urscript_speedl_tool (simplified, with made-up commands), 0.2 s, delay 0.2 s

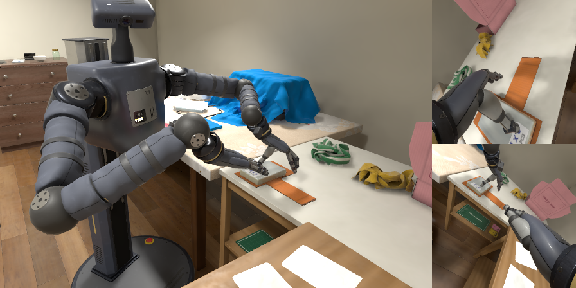R 40 391 665, 7 100 7, 77 -10 62, 29, tips 55 103 75, 26 141 100, 4 153 102, -17 145 97, -40 123 85. L 232 501 991, 0 100 -1, -100 0 7, 96, tips 15 20 119, 21 -112 122, 4 -114 121, -13 -114 117, -28 -111 97. Base. Camera 1310, 1 38 93, 100 -2 0

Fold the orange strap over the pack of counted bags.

right: speedl(in_tool([-0.008, 0.161, 0.179, -0.01, 0.03, -0.13]), a=5)
right: rq_move(180)
right: set_thumb([0.000, 0.000, 0.000])
right: set_index([0.000, -0.003, -0.003])
right: set_middle([0.000, 0.000, 0.000])
right: set_ring([0.000, 0.000, 0.000])
right: set_little([0.000, 0.000, 0.000])
left: speedl(in_tool([0.085, -0.042, 0.012, 0.03, 0.01, -1.16]), a=5)
left: rq_move(0)
left: set_thumb([0.000, 0.000, 0.000])
left: set_index([0.000, 0.000, 0.000])
left: set_middle([0.000, 0.000, 0.000])
left: set_ring([0.000, 0.000, 0.000])
left: set_little([0.000, 0.000, 0.000])
set_base([0.000, 0.000, 0.00])
